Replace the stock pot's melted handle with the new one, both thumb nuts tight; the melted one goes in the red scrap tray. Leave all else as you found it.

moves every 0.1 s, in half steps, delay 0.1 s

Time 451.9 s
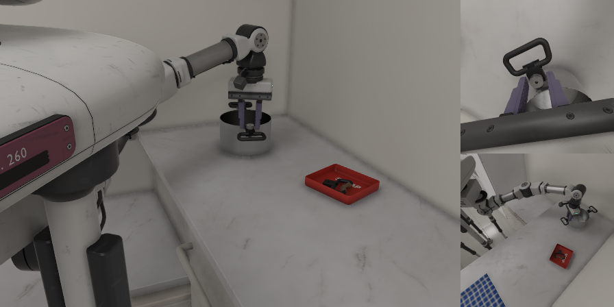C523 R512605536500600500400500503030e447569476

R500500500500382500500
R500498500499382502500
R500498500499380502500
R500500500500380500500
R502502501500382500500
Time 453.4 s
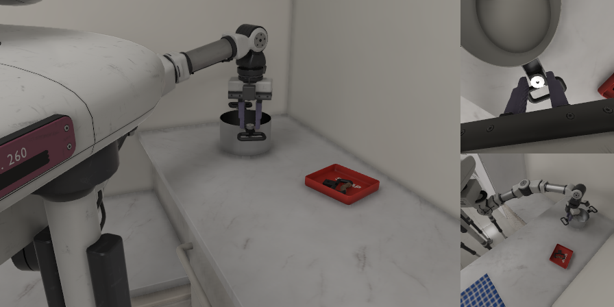C523 R512605536500600500600500496030e447565475

R500500500500382500500
R500500500500382500500
R501500498499382502500
R500500500499382502500
R501500498498382499500
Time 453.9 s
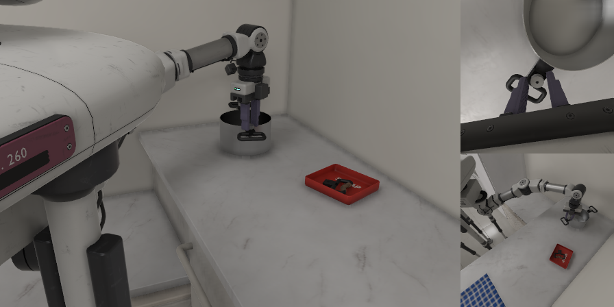C523 R512605536500600500554500584030e447563475

R500500500500386500500
R500498500500398500482
R500498500500434500500
R500500500500472500500
hold
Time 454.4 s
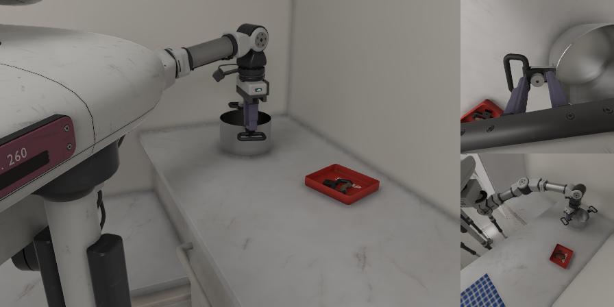C523 R512605535500600500469500595030e447561474

hold
hold
hold
hold
R500500500500540500490
R500502500500584500500
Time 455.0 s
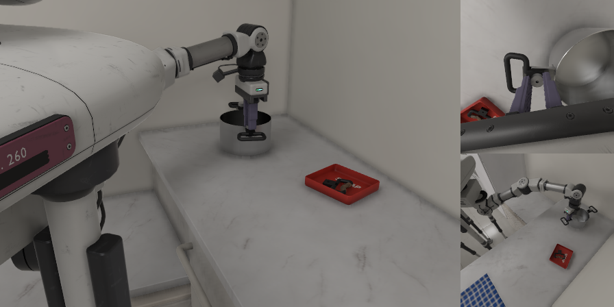C523 R512605535500600500468500595019e447561474

R500502500500610500500
R500502500500614500500
R500502500500616500500
R500502500500618500500
R500502500501620498500
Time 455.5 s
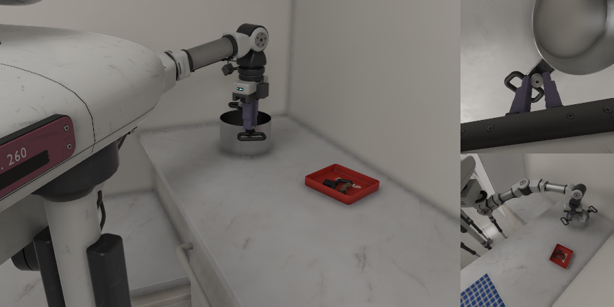C523 R512605535500600500560500580019e448563475

R500502500501620498500
R500502500501618498500
R500502500501618498500
R500502500501618498500
R500502500501618498500
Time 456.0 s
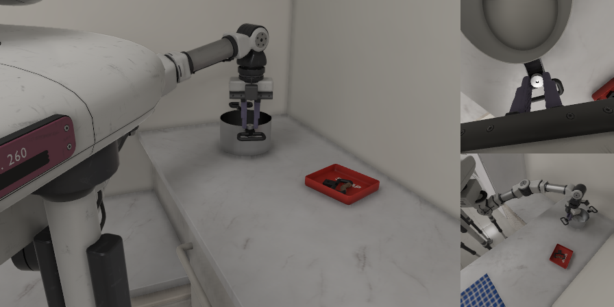C523 R512605535499600500599501488019e448565475

R500502500500618497500
R502502501500618497500
R502502501500618497500
R500502500500618497500
R500502500500620497500
